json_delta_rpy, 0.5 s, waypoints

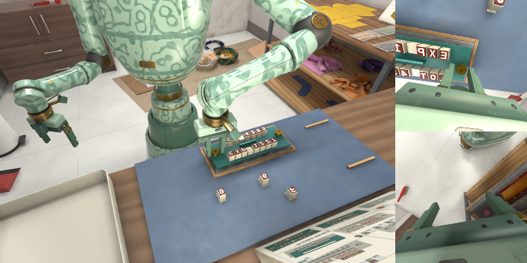R 365 -303 2, 0 0 -100, 0 100 0, 110. L 360 271 57, 0 -1 -100, 49 -87 0, 31. Base. Camera 829 348 585, -70 -19 -69, -22 97 -5

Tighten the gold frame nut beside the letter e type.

{"right": {"position": {"x": -0.1, "y": 0.0, "z": 0.1}}, "left": {"position": {"x": -0.3, "y": 0.0, "z": -0.6}, "rotation": {"roll": 0.4, "pitch": 0.0, "yaw": 58.2}}}
